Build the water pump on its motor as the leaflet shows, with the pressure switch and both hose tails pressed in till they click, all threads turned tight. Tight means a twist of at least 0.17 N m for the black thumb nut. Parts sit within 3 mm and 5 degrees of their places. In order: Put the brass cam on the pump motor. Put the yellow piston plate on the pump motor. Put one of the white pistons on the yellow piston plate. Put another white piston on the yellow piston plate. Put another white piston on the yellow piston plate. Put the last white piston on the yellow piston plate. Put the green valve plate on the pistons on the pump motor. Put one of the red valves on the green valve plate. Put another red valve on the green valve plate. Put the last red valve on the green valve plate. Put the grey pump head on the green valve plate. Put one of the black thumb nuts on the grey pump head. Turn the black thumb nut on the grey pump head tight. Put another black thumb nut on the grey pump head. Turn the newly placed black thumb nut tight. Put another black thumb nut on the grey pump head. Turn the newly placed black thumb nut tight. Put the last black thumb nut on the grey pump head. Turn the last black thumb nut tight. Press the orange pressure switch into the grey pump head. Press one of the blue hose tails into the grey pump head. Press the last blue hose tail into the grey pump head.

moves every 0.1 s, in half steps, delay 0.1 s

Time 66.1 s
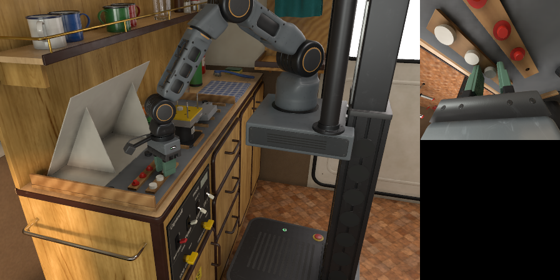C526 R465628464500600500433500574029e515515491

hold
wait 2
R500500502500500500496
hold
R500494500
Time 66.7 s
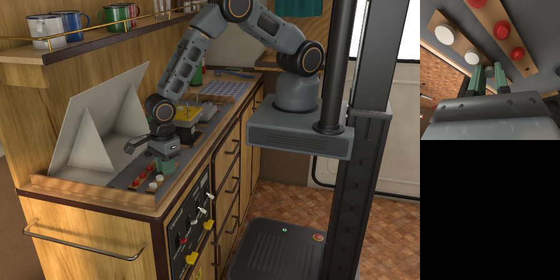C526 R465628464500600500433500574021e515515491

R500484500
R500466510
R503448530500498500500
R504438550500494500500
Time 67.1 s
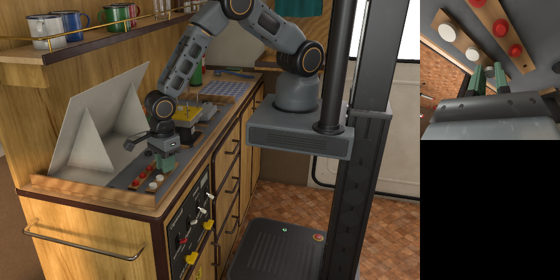C526 R465624465500600500433500574021e516512492

R507438566500494500500
R507438574500494500500
R510438578500494500500
R510438578502492500500
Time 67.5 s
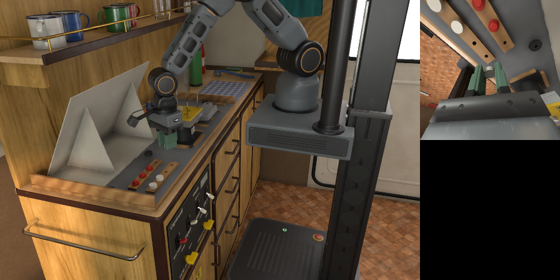C526 R467611478499600499430500572021e522501501

R507438576502492500500
R507438576502494498500
R507440576500494498500
R510444578500492500500
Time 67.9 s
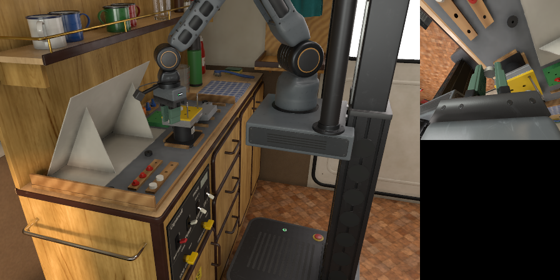C526 R469598494499600500427500568021e531492511

R514452583502492500500
R510478584502490500500
R502516578500486500500
R491540560500484500500
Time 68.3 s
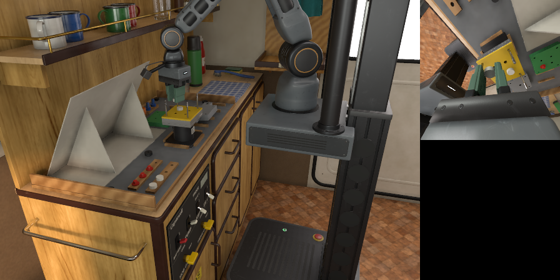C526 R471588512499600500422500563021e538487519

R482546539502486500500
R483534519502490500500
R492518506
hold
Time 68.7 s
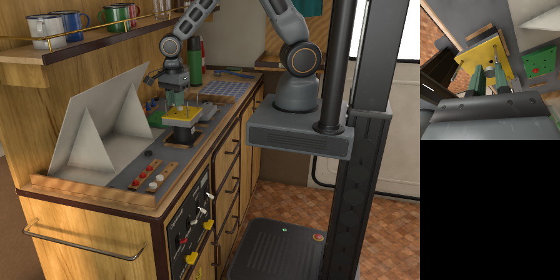C526 R469597521500600500416500555021e532491522

hold
hold
hold
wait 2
R498514500
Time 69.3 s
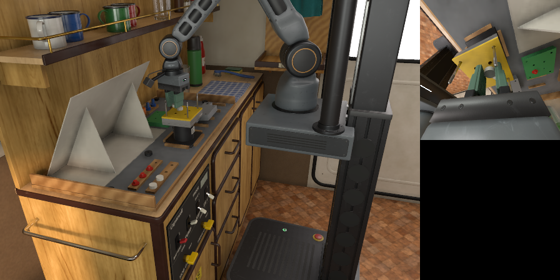C526 R468597521499600500416500555021e532491522

R500528500
R500528502
R500518502
R500512500
